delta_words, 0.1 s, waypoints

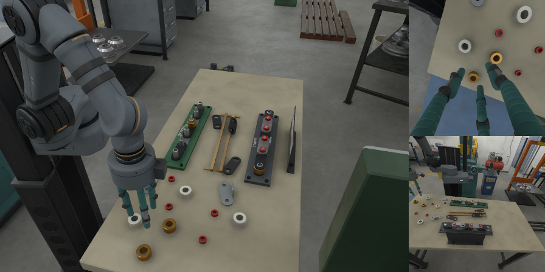R -158 622 475, 0 100 0, 60 0 80, 53. Base. Camera 1581, 0 62 78, 100 1 0

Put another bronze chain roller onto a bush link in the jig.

R right 1 away 1 tipaway 0 B489452513
